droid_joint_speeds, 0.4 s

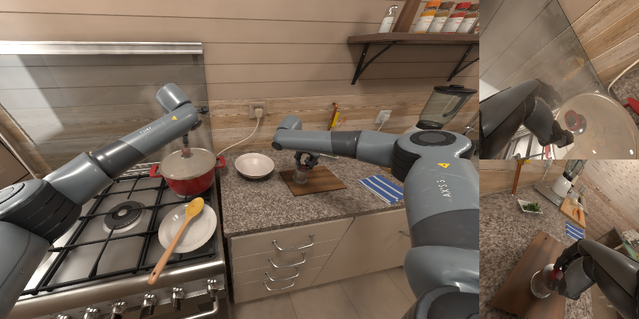R joints 85 71 -94 84 76 -98 133, 618 -448 96, 1 1 -100, -22 -98 -1, 16, tips 16 30 123, 25 64 124, 6 60 123, -14 42 57. L joints 84 29 -59 68 44 -82 64, 760 45 227, 12 3 -99, -97 -19 -12, 62, tips 17 -7 124, 27 -86 125, 6 -86 125, -16 -86 121. Torso joints 647. Base. Head -15 34. Camera 135 -22 520, 80 -22 -56, -26 -97 0

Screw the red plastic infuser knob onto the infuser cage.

[0.00, -0.61, 0.10, -1.17, 0.57, -0.56, 0.82, 0.99, 0.000, 0.000, 0.000, 0.000, 0.000, 0.000, 0.000, 0.000, 0.000, 0.000, 0.000, 0.000, 0.00, 0.01, 0.00, 0.03, 0.00, -0.01, 0.01, 0.35, 0.000, 0.000, 0.000, 0.000, 0.000, 0.000, 0.000, 0.000, 0.000, 0.000, 0.000, 0.000, 0.000, 0.000, 0.000, 0.000, 0.00, 0.00]
